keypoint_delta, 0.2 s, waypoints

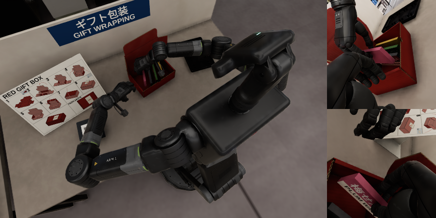R -112 906 615, -2 96 28, -96 6 -27, 8, tips 15 33 124, 22 57 126, 4 56 125, -12 53 122, -28 52 110. L -178 913 471, 10 95 28, -54 29 -79, 45, tips 15 -17 124, 21 -77 125, 4 -77 125, -13 -78 122, -27 -79 109. Base. Camera 1818, 1 92 39, 100 -1 0

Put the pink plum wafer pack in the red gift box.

R498558504494500496509499501t498509497i499493498m500499499r500497499l500501500 L501500500496501496501500504t500500500i500499500m500500500r500500500l500500500 B500500500
